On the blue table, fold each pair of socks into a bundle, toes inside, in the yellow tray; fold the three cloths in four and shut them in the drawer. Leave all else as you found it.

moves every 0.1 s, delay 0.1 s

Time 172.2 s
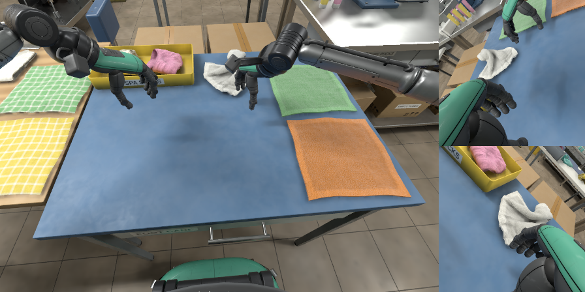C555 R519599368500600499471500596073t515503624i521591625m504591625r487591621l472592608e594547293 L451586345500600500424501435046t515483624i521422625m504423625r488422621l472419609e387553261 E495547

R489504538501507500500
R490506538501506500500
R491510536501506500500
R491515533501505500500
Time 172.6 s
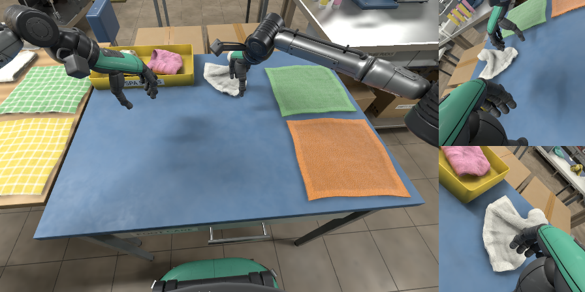C555 R515602384500600499480501598073t515503624i521591625m504591625r487591621l472592608e580548299 L451587345500600500424500435046t515483624i521422625m504423625r488422621l472419609e387553261 E495547

R494521522
R498524511
R501521504e494505500
R500515501
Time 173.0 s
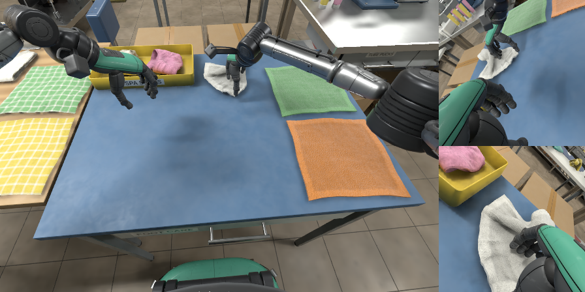C555 R513611391500600499482501598073t515503624i521591625m504591625r487591621l472592608e571551301 L451587345500600500424500435046t515483624i521422625m504423625r488422621l472419609e387553261 E495547

R500507500
hold
hold
hold
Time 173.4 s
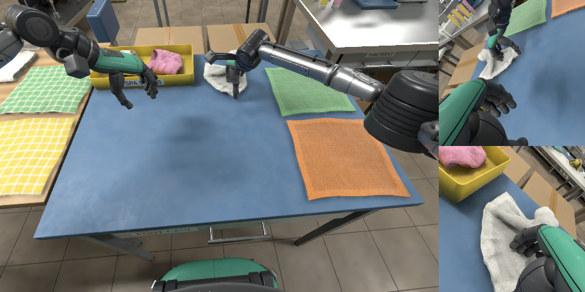C555 R513613391500600501482499598073t515503624i521591625m504590625r487591621l472592608e571552301 L451587345500600500424501435046t515483624i521422625m504423625r488422621l472419609e387553262 E495547

Rt500506500i500494500m501495500r500495500l500491501
hold
Rt500505500i500494500m500495500r500495500l500493501
Rt500505500i500494500m500495500r500495500l500494500
Rt500505500i500494500m500495500r500495500
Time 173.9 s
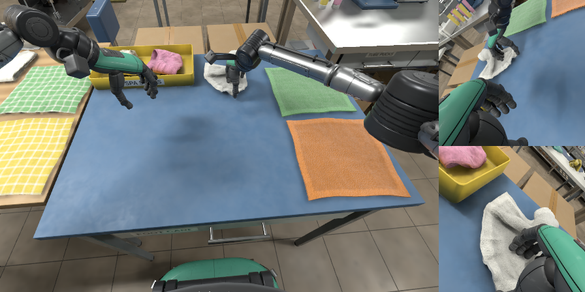C555 R513613391500600501482499598062t515509624i521585625m504586625r487586621l472583609e571552301 L451587345500600500424501435046t515483624i521422625m504423625r488422621l472419609e387553262 E495547

Ri500495500m500495500r500495500l500495500
Rt500504500i500495500m500495500r500495500l500495500
Rt500504500i500495500m500496500r500495500l500494500
Rt500504500i500495500m500496500r500495500l500495500
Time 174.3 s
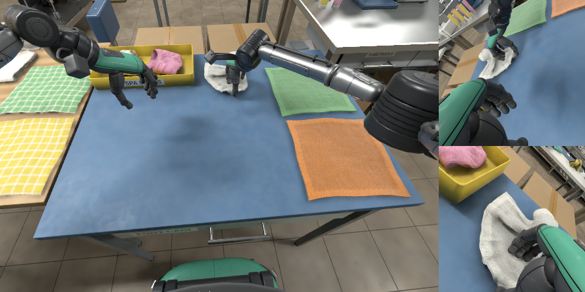C555 R513613391500600501482499598049t515515624i521578625m504579625r487580621l472574609e571552301 L451587345500600500424501435046t515483624i521422625m504423625r488422621l472419609e387553262 E495547

Rt500504500i500495500m500496500r500495500l500495500
Rt500504500m500496500r500495500l500495500
Rt500504500i500496500m500496500r500495500l500495500
Rt500504500i500496500m500496501r500495500l500495500
